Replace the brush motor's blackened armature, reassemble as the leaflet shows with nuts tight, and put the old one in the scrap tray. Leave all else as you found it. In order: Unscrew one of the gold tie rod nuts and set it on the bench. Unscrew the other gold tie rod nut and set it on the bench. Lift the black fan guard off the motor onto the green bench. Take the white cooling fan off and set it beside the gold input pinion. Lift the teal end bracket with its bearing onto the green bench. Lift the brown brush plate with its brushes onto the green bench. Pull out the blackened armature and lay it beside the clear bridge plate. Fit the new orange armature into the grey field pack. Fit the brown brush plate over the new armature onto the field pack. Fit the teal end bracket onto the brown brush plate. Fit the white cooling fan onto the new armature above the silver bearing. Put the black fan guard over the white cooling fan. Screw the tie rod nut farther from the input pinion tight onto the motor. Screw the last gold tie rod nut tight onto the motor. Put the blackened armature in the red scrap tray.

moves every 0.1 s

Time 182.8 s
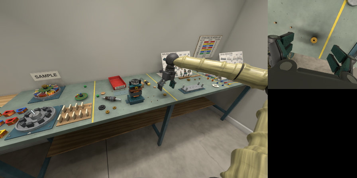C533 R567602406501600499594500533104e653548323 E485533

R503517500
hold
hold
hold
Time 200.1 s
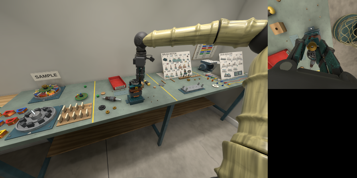C533 R512570394502600500488500401034e614504333 E485533

R500500500499447500500
R500500500500447500500
R500500500500448500500
R499500500499448500500
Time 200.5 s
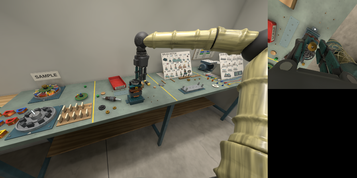C533 R512570394501600500556499417034e618512337 E485533

R499500500499448500500
R499500500500449500500
R500500499500449500500
R500500499500448500500
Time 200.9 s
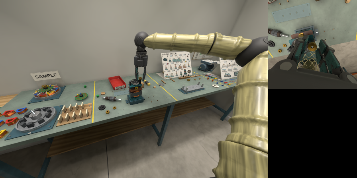C533 R512570394501600500600499491034e619519341 E485533

R499500500500448500500
R499500500500448500500
R500500500499460500500
R500500500499481500500
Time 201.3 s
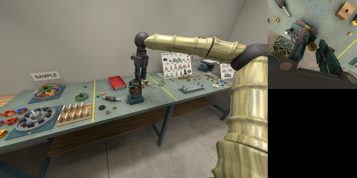C533 R512570394501600499580500559034e620525344 E485533

hold
R499499499
hold
R499500500501512499466
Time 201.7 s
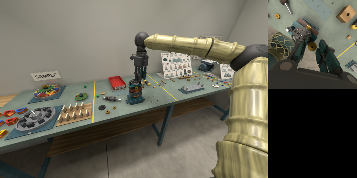C533 R512570394501600499578500563034e620525344 E485533

R500500500501533499500
R499499499500547500500
R500499499500551500500
R500499500501552500500
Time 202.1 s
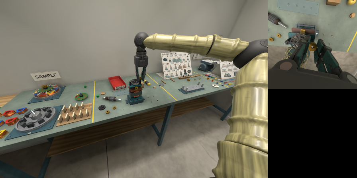C533 R512570394501600500600499505022e619520342 E485533

R499499500501552500500
R499499500500552500500
R499499500500552500500
R499499500501552500500
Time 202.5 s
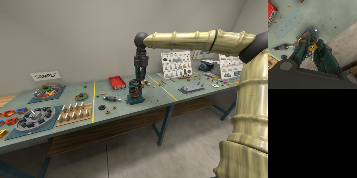C533 R512570394501600500573499432022e618513338 E485533

R499499500501552500500
R499499500501552500500
R499499500501552500500
R499499500501553500500
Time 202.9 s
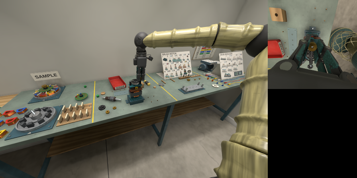C533 R512570394501600499502499400022e615505334 E485533

R499499500501554500500
R499499500501554500500
R499499500501555499500
R499499500501555499500
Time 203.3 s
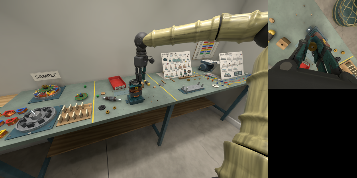C533 R512570394501600499427500431022e611496328 E485533

R499499500501554499500
R499499500501554499500
R499499500501554499500
R499499500501554499500
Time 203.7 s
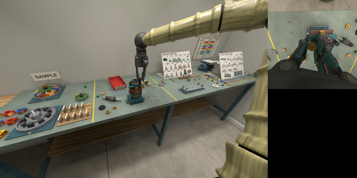C533 R512570394501600499400501508022e604486322 E485533

R499499500501554499500
R499499499500555499500e470472478
R499500499500554499500
R499500499501554499500
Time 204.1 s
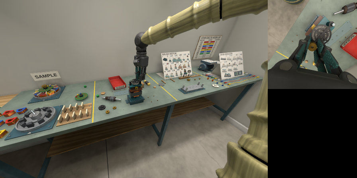C533 R513570394500600499439501579022e592475313 E485533

R499500499500554499500
R499500499500554499500
R499500499500554499500e454478477
R499500499500550499500
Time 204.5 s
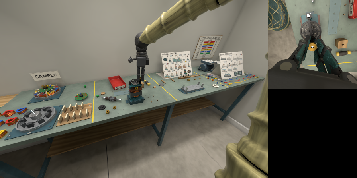C533 R513570394500600499517501598022e575465303 E485533

R499500499500531499500
R499500499500511499500
hold
hold
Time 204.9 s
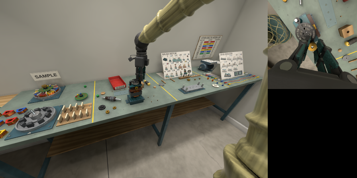C533 R513570394500600499545500590022e567462300 E485533

hold
hold
R499500499500476499512
R499500499500453499500
R500500500499445500500
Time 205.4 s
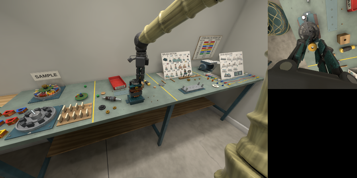C533 R513570394501600500522500598029e575465304 E485533

R500500500499445500500
R500500500500446500500
R500499500500446500500
R500500500499446500500
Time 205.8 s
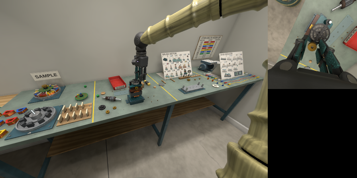C533 R513570394502600500433501575034e593476314 E485533

R500500500499446500500
R500500500499446500500
R499500500499446500500e521524518
R499500500499446500500
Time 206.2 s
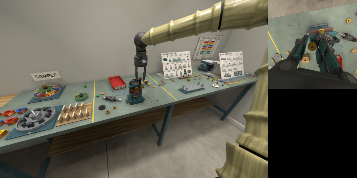C533 R512570394502600499400502500034e604487322 E485533

R499500500499446500500
R500500500499446501500
R500500500499447501500
R500500500500446500500
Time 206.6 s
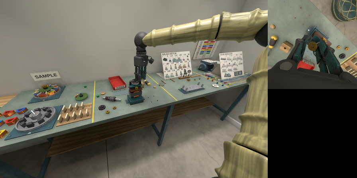C533 R512570394501600499432500427034e611498329 E485533

R499500500500445500500
R499500499500446500500
R500501499499446500500
R500500500499447500500
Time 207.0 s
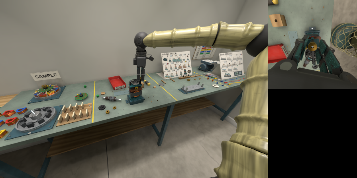C533 R512570394501600500509500400034e616507335 E485533

R499500500500448500500
R499500500500448500500
R500500499499449500500
R500500500500448500500
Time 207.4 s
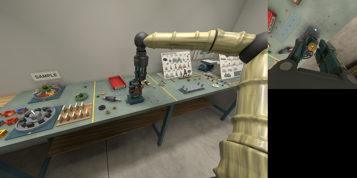C533 R512570394501600500577499437034e618515339 E485533

R500500500500448500500
R499500500500449500500
R499500500500449500500
R499500499500462499500
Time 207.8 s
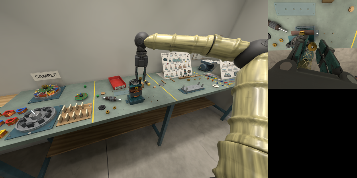C533 R512570394501600500599499511034e620521342 E485533

R500500499500483499500
hold
hold
R499500500500522500466
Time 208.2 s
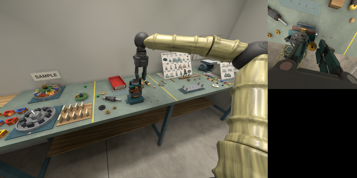C533 R512570394501600500597499525034e620522343 E485533

R499500500500544500500
R499499499500552500500
R499499500500552500500
R499499500501552500500
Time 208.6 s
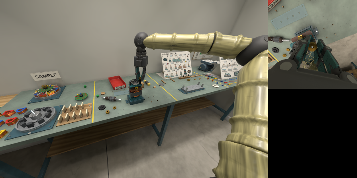C533 R512570394501600499589498455022e618516340 E485533

R499499500501552500500
R500499500500552500500
R499499500501552500500
R499499500501552500500
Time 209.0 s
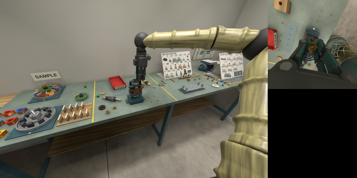C533 R512570394501600499530499404022e616509336 E485533

R499499500501553500500
R499499500501554500500
R499499500501554500500
R499499500501554499500
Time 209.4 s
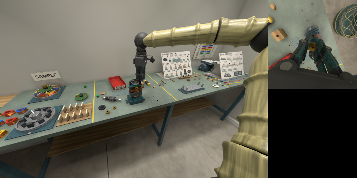C533 R512570394501600499450500413022e613501331 E485533

R499499500501554499500
R499499500501554499500
R499499500501554499500
R499499500501555499500
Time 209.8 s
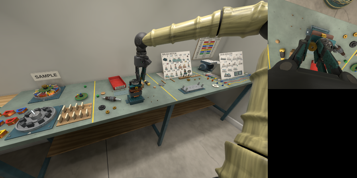C533 R512570394501600499402500478022e607491325 E485533

R499499500501555499500
R499499500501554499500
R499499500501554499500
R499499500500554499500e469472478
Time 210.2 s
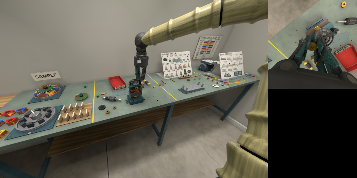C533 R512570394500600499419501558022e598480317 E485533

R499499500500554499500
R499499500500554499500
R499500500500554499500
R499500500500554499500
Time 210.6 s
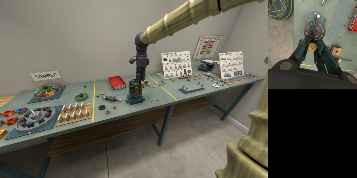C533 R513570394500600499488501599022e583469308 E485533

R499500500500554499500
R499500500500539499500
R499500500500517499500
R500500500500504499500
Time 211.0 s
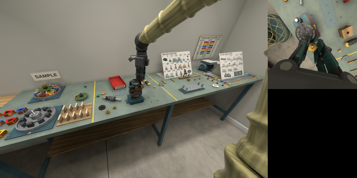C533 R513570394500600499544500590022e570463301 E485533

hold
R499500500500499499512
R499500499500485499500
R499500499500463499500
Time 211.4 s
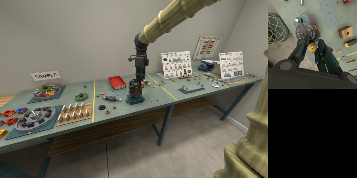C533 R513570394500600499541500591027e572464302 E485533

R501500500500449500500
R501500501500446500500e539520521
R500499500499446500500
R498499499499446500500
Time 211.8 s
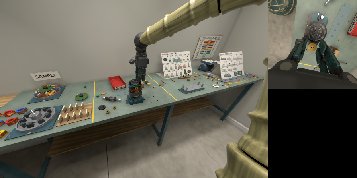C533 R513570394501600499457501590034e589473311 E485533

R500500500500446500500
R501500500500446500500
R500500500499447500500
R499500500499447500500
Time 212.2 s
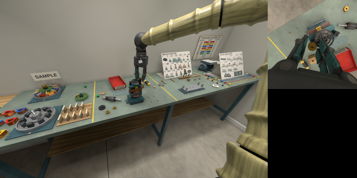C533 R513570394501600499404502530034e602484320 E485533

R499500500500446500500
R500500499500446500500
R500500499499446500500
R499501500499446500500
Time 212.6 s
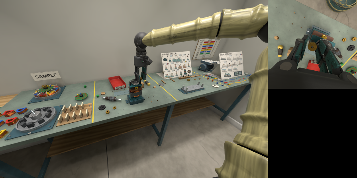C533 R512570394502600500414501449034e610495328 E485533

R499501500499446500500
R500500500499446500500
R500499500500446500500
R499500500500446500500
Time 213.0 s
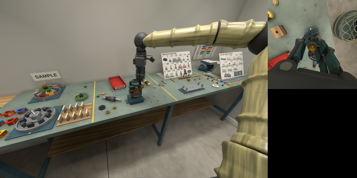C533 R512570394502600500480500402034e615505333 E485533

R499500500499446500500
R499500500499447500500
R500500500500448500500
R500500499500448500500
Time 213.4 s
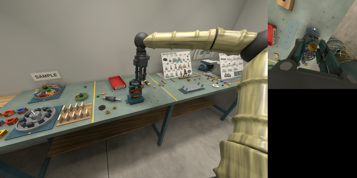C533 R512570394501600500557499418034e618513338 E485533

R499500499499449500500
R499500500499449500500
R500500500500449500500
R500500500500448500500
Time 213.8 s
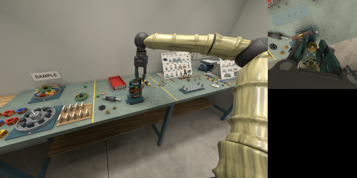C533 R512570394501600500599499483034e619520341 E485533

R499500499500454500500
R499500500500474500500
hold
hold
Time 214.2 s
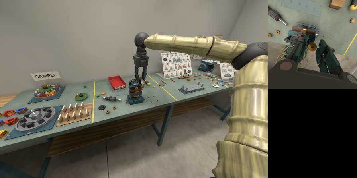C533 R512570395501600500597499526034e620523343 E485533

hold
R500500500500522500466
R500500499500543500500
R499499499500549500500
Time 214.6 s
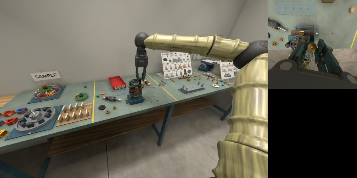C533 R512570394501600500600499493023e620520342 E485533

R499499500500549500500
R499499500500549499500
R499499500501550499500
R500499500501551500500
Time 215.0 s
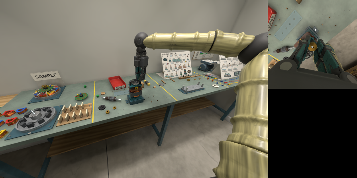C533 R512570394501600500568499427022e618514338 E485533

R500499500500550500500
R499499500500549500500
R499499500501550500500
R499499500501550500500
